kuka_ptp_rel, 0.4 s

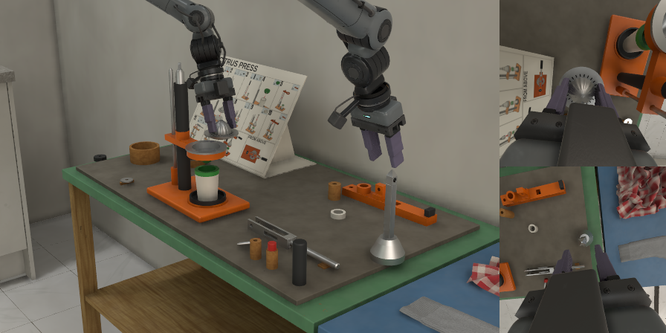R joints 55 72 -83 87 -43 -11 96, 500 -495 1013, 35 2 -94, 5 -100 0, 45. L joints 67 24 -104 67 -47 4 41, 519 101 937, -1 -33 -94, -100 2 0, 51. Torso joints 644. Base. Camera -523 -1416 1467, 56 76 -33, 80 -60 -1

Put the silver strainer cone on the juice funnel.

L: PTP_REL {A1 4.10, A2 -9.45, A3 -0.32, A4 1.69, A5 -6.68, A6 1.64, A7 -4.54}
L: GRIP(41.3)
